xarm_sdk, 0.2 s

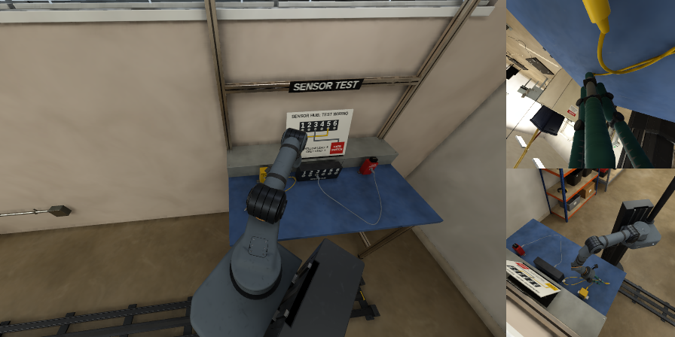R 308 -348 60, 32 63 -71, -34 -62 -71, 20. Base. Camera -11 106 892, 42 -54 -73, -79 -61 0
arm.set_servo_cartesian([307.6, -348.1, 59.5, -135.1, 0.9, -27.5])
arm.set_gripper_position(132)
base.move(0.0, 0.0, 0.0)

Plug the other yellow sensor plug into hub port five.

arm.set_servo_cartesian([308.1, -346.0, 52.6, -135.0, 0.1, -24.3])
